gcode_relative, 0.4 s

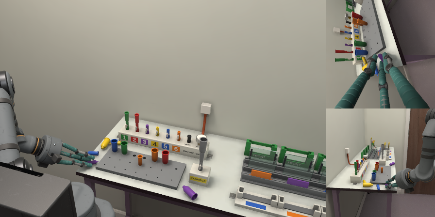R 421 174 842, 54 -63 -56, -84 -36 -42, 20. Base. Camera -390 -394 1641, 82 27 -50, 32 -95 2

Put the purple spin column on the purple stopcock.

G91 G1 X1.1 Y-0.4 Z31.6 A2.6 B-1.8 C-2.5 S8.6
